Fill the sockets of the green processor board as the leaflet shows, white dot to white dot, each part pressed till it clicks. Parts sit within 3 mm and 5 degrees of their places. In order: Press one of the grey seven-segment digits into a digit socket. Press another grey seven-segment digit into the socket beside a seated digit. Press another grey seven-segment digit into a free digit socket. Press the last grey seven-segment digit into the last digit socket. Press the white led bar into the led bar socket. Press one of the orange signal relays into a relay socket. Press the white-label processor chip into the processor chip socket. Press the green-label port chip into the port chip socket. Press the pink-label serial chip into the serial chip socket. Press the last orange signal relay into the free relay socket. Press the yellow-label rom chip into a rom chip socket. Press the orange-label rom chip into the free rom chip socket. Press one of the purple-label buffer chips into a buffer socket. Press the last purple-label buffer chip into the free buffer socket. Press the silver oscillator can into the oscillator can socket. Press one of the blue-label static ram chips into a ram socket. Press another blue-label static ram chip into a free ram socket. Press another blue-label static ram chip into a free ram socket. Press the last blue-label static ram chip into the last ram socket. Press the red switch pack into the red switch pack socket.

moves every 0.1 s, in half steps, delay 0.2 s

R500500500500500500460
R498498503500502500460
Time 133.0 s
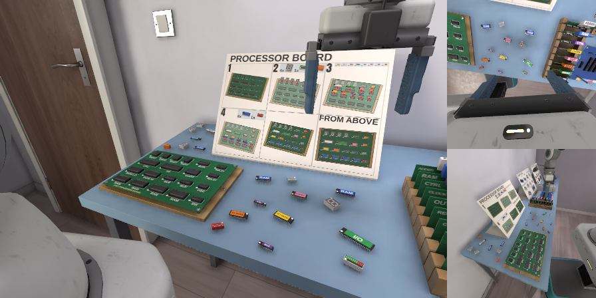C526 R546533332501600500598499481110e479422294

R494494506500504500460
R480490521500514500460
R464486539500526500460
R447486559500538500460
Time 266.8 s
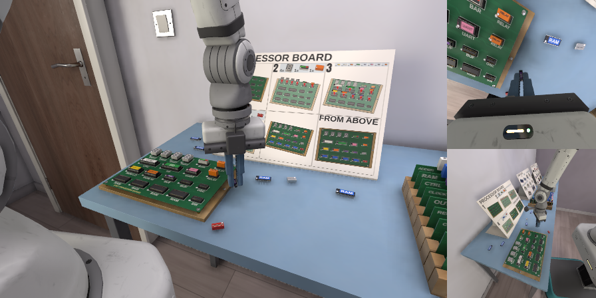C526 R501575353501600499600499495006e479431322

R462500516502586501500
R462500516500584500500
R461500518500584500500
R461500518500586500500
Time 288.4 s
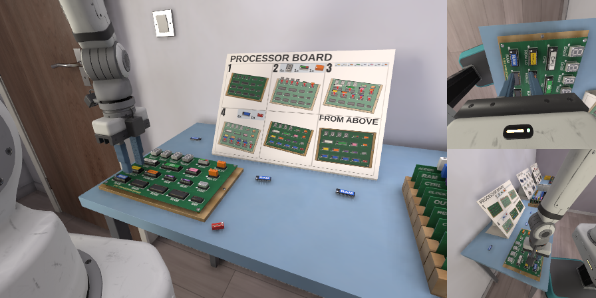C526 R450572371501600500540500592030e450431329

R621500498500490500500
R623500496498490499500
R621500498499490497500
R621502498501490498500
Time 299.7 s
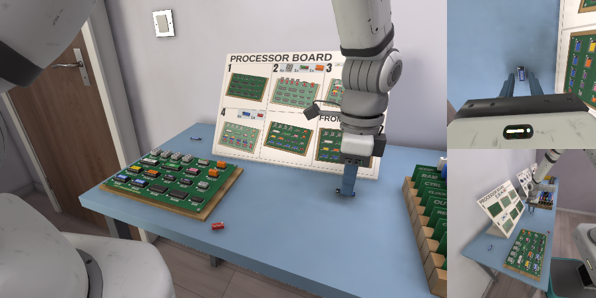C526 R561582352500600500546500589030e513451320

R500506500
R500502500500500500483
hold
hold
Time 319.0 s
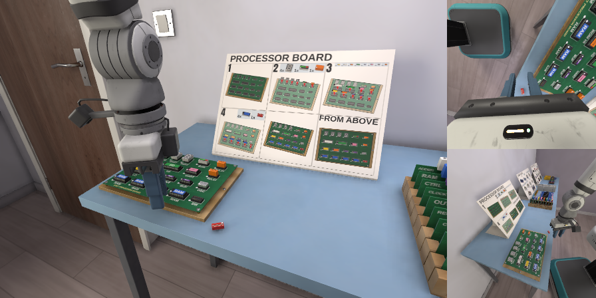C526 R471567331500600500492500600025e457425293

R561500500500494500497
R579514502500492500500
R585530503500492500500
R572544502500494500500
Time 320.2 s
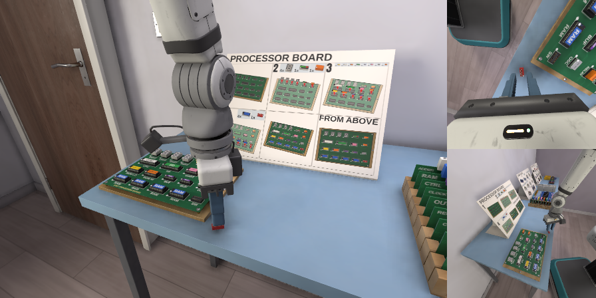C526 R495578332501600500485501599022e475434302

R500508500
R499516502
R501522503
R500522500
R500518500
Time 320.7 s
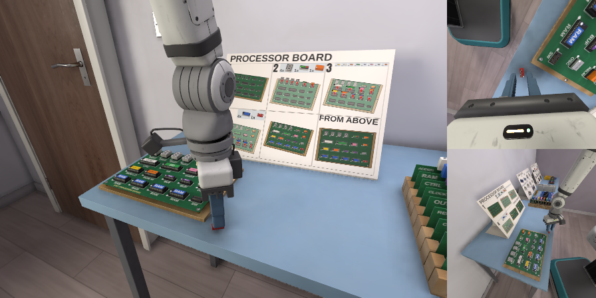C526 R494580332501600500485501599022e475435303

R500512500
R500506500500498500500
R500500500500498500478
hold
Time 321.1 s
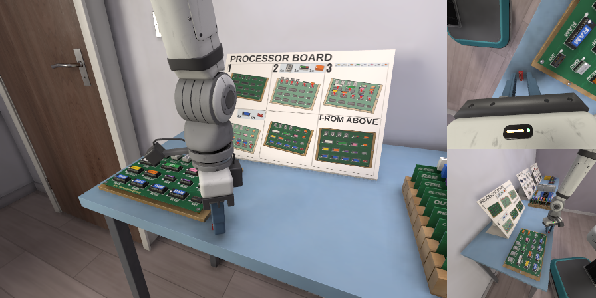C526 R495584332501600500485501599022e477438306

R500500500
hold
hold
hold
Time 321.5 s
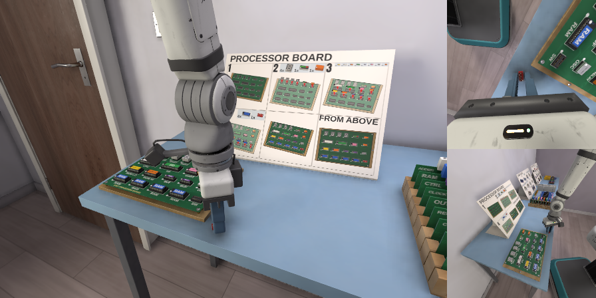C526 R495584332501600500484501599010e477438306

R501498498
R500492500500502500500
R500482500500504500500
R497468501500516500500
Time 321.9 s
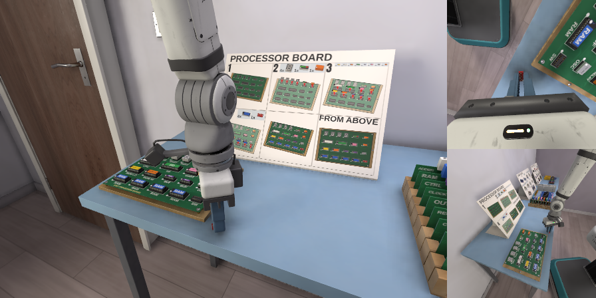C526 R495583332501600500484501599008e477437306

R495460504500532500500
R495470509500552500500
R493486512500570500500
R493496512500580500500
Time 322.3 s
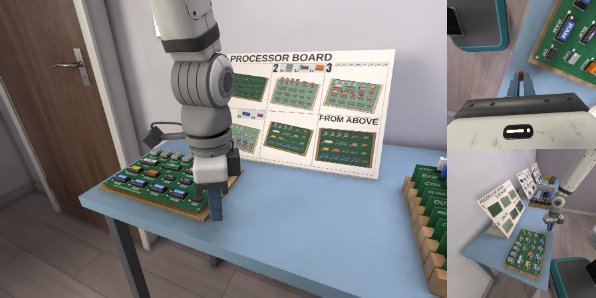C526 R494576333501600500508500600008e473433301

R493498512500584500500
R490500513500586500500
R490500513500586500500
R492500514501586498500
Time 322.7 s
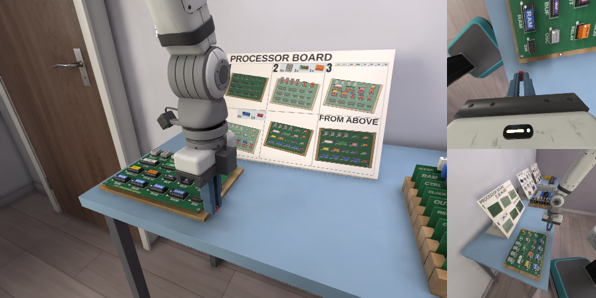C526 R492576336500600499564500577008e472433302

R492500514501586498500
R490500513500586500500
R490500513500586500500
R493500512500586500500
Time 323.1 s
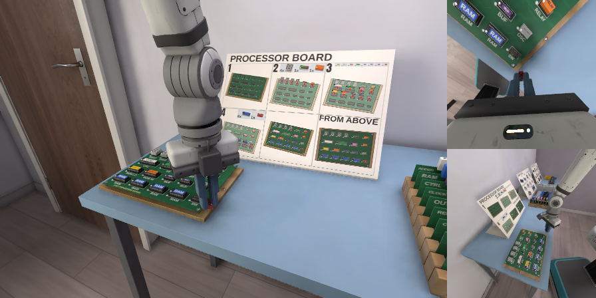C526 R490576339501600500597499523008e471434304

R493498512500586500500
R490498513501586498500
R490500513501586498500
R492500514502586501500
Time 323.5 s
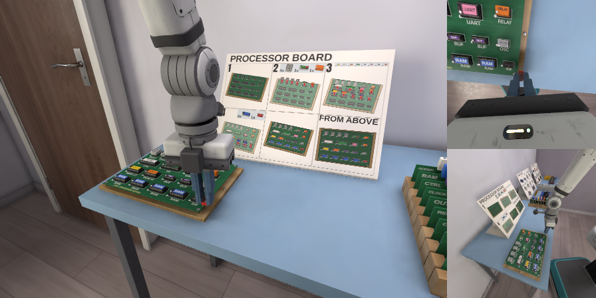C526 R488576341501600499592499461008e469434305

R492500514502586501500
R490500513500586500500
R490500513500586500500
R493500512500586500500
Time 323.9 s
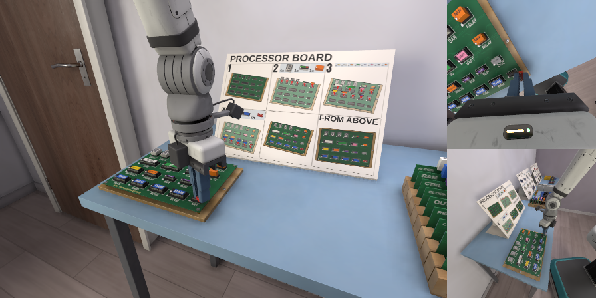C526 R486576344500600500550500413008e468435306

R493500512500586500500
R490500513500582500500
R491500511501576498500
R495502509501560498500
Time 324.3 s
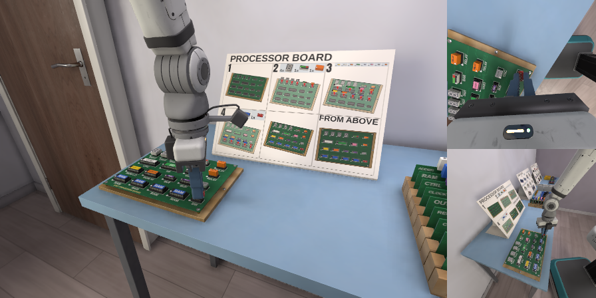C526 R485576346500600500497500400008e467435307

R497504505500540500500
R498504503500522500500
R499502502
R500500500500502500500
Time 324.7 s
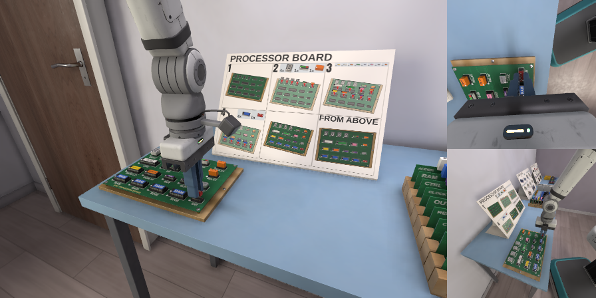C526 R483577348501600500458500409008e467436309

hold
R500500500
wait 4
R498502499
R497502501
R497504501
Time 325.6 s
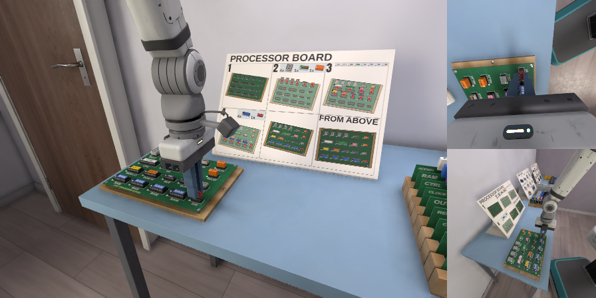C526 R483577348501600500457500410008e467436309

R501506498
R502506497
R503506499
R500506500
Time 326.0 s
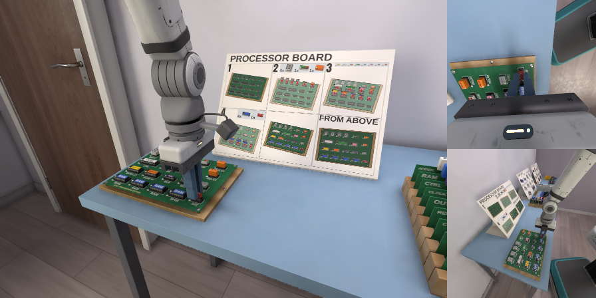C526 R483578348501600500457500410008e467437310

hold
R498502499
hold
hold
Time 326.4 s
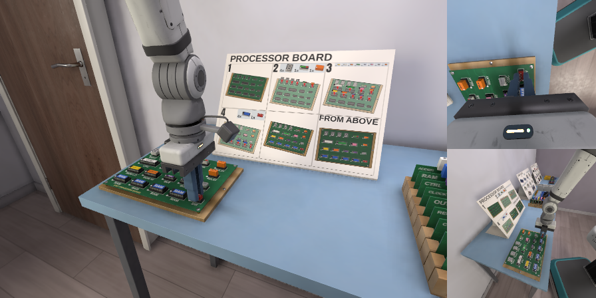C526 R483579348501600500457500410008e467437310

R500510500
R500518500
R500526500
R500532500
hold
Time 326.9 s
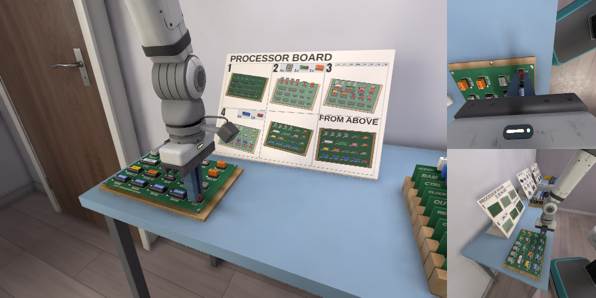C526 R483579348501600500457501410008e467437311

hold
R498516499
R498504499499500502511
R498502499
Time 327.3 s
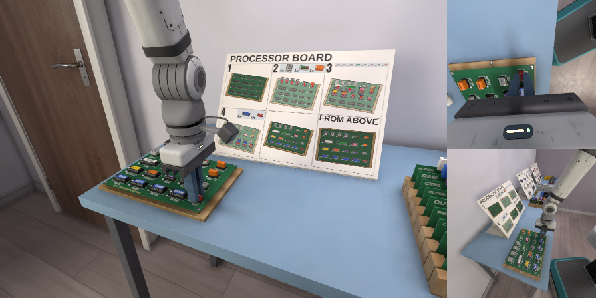C526 R483579348501600500457501410008e467437311

hold
R500498500
hold
R500494500
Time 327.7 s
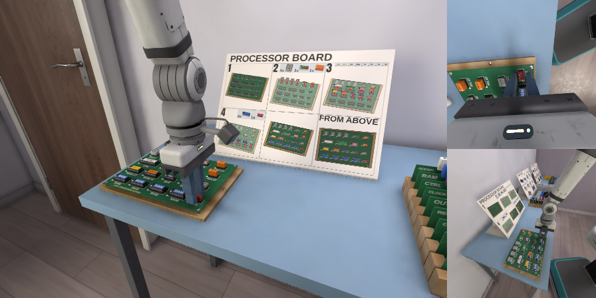C526 R483579348500600500457500410019e467437311

R500488500
R499474497
R498456492500500500540
R493434481500500500540
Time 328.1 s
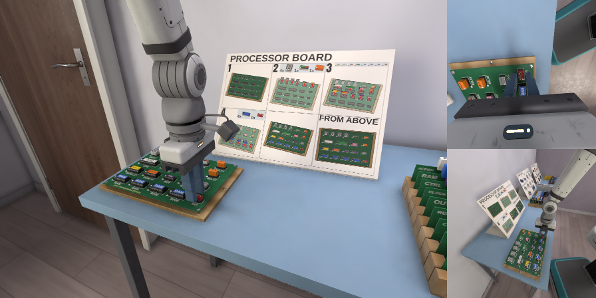C526 R483577348500600500457500410019e467436308

R487420468500500500540
R481414458500500500540
R479416450498500499540
R479430450498500499532
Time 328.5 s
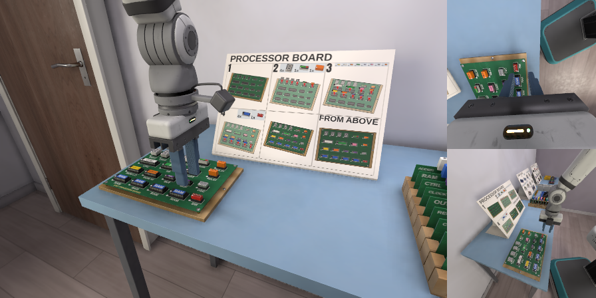C526 R480561342500600500457501410038e460426293

R481448455
R487470468
R492488479
hold
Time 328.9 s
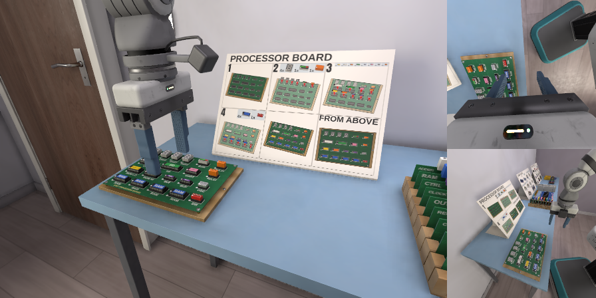C526 R476549332501600500457501410070e454420277

R499502497
hold
hold
hold
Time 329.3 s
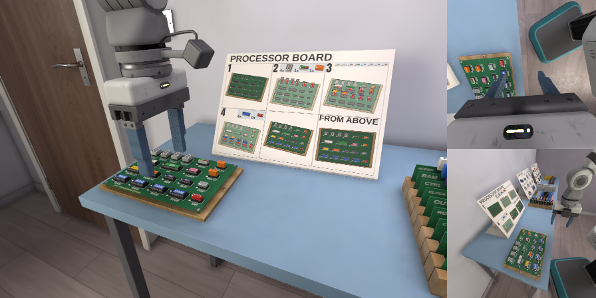C526 R476549331501600500457500410070e453419275

hold
hold
hold
hold
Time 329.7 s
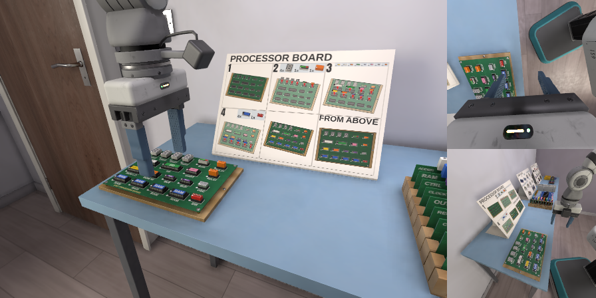C526 R476549331501600500457500410070e453419276

hold
hold
hold
hold
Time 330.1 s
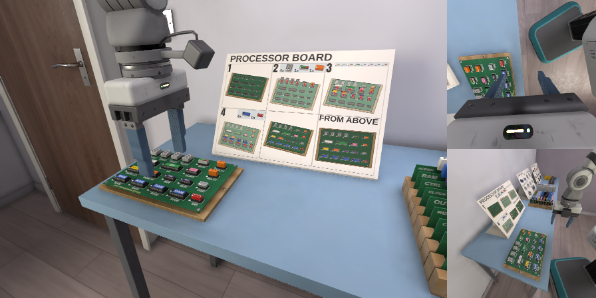C526 R476549331501600500457500410070e453419276

done
